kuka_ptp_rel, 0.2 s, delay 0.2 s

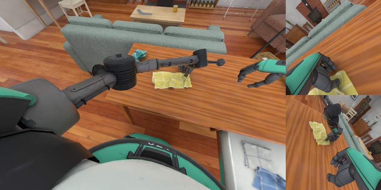R joints 52 80 -49 97 113 -58 -51, 488 -352 915, 4 4 -100, 57 82 6, 27, tips 15 26 125, 21 68 125, 4 67 125, -12 68 122, -27 70 109. L joints 73 -9 -84 50 29 -69 75, 602 -123 801, 1 0 -100, -99 -11 -1, 27, tips 15 -26 124, 21 -67 125, 4 -68 125, -13 -68 122, -27 -70 109. Torso joints 243. Base. Head 15 54. Camera 122 19 1277, 46 15 -87, 26 -97 -3

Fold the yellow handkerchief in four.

R: GRIP(26.7)
L: PTP_REL {A1 -0.19, A2 -0.26, A3 -0.07, A4 -0.58, A5 -0.14, A6 0.38, A7 -0.02}
L: GRIP(27.5)
